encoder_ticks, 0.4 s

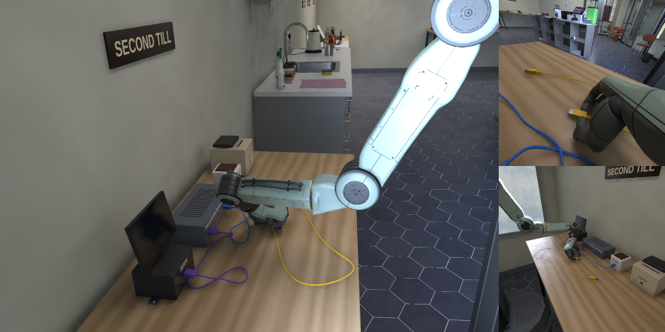R joints 6 19 67 -41 -106 154, 526 -217 0, 20 -43 -88, -90 -43 0, 2, tips 22 41 128, 25 71 130, 8 54 77, -13 50 70. Torso joints 711. Base. Camera 228 865 668, 29 -88 -38, -96 -29 -5
2115,2265,2811,1580,844,3799,2,22,41,128,25,71,130,8,54,77,-13,50,70,711,0,0,2048

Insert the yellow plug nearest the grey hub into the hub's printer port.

2101,2228,2949,1541,835,3647,0,23,55,123,27,56,121,8,54,76,-13,51,68,711,0,0,2048
